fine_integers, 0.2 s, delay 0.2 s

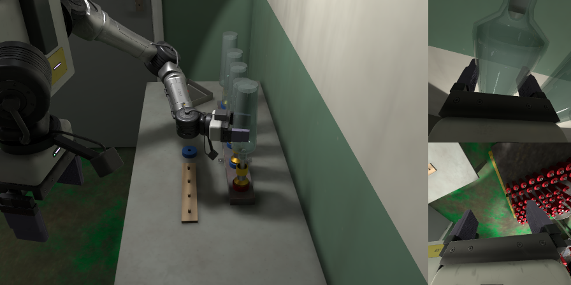R 363 -478 540, 0 0 -100, 0 -100 0, 94. L 581 161 262, 100 4 0, -4 100 0, 73. Base. Camera 627 -823 915, -11 80 -59, 99 15 2
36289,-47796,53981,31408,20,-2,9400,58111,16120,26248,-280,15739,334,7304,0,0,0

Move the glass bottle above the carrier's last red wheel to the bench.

36314,-47764,54009,31406,21,4,9400,57362,14486,34865,2210,15580,1848,6310,-2,0,1
